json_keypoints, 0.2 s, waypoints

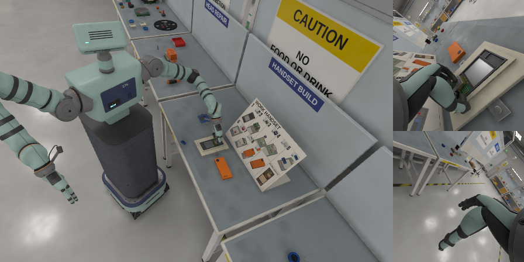R 307 -413 208, 0 0 -100, 100 0 0, 81, tips 13 -10 103, 18 89 104, 3 90 105. L 477 344 20, 2 -1 -100, -91 40 -2, 19, tips 13 -17 91, 14 -60 88, 5 -37 62. Base. Camera 884 -397 1041, -40 52 -75, 73 67 8
{"right": {"points": [306.7, -413.4, 328.3, 256.2, -413.0, 208.3, 356.8, -412.9, 208.2], "thumb": [12.6, -10.3, 103.3], "index": [17.8, 89.0, 104.3], "middle": [3.4, 89.6, 105.3]}, "left": {"points": [474.9, 345.7, 140.4, 459.1, 352.3, 20.0, 494.5, 336.7, 20.7], "thumb": [13.4, -16.8, 90.8], "index": [14.4, -59.6, 88.5], "middle": [5.4, -36.7, 62.4]}, "base": [0.0, 0.0, 0.000]}

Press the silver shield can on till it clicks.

{"right": {"points": [307.7, -412.9, 328.6, 257.1, -412.6, 208.7, 357.7, -412.5, 208.4]}, "left": {"points": [475.2, 345.7, 129.3, 456.4, 353.7, 9.3, 493.9, 337.0, 9.3], "index": [12.4, -64.6, 95.4], "middle": [5.4, -36.7, 62.5]}}
